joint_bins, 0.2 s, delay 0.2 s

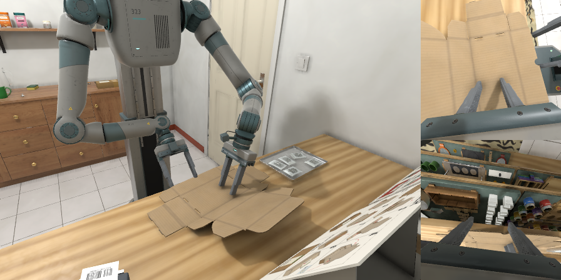R joints 15 22 -82 109 -26 -82 86, 404 -26 -9, 70 4 -71, -1 100 4, 99. L joints 36 23 -56 85 54 -76 139, 569 75 21, 2 -31 -95, -100 -7 0, 52. Torso joints 904. Base. Camera 1107 -373 567, -74 50 -45, 55 83 2

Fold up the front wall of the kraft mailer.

131 127 128 130 131 122 125 198 127 127 128 126 128 130 126 104 128 128 128 128
